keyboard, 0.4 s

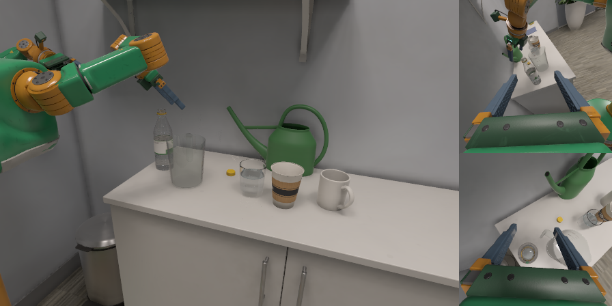R -171 211 943, 57 75 33, 52 -3 -85, 80. L -463 146 942, 88 37 -30, -41 28 -87, 80. Camera 442, 1 38 93, 100 -3 0

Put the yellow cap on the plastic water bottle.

R> d54 f19 s21 k6 q13 j5 L> d73 f53 s7 k7 q11 j2
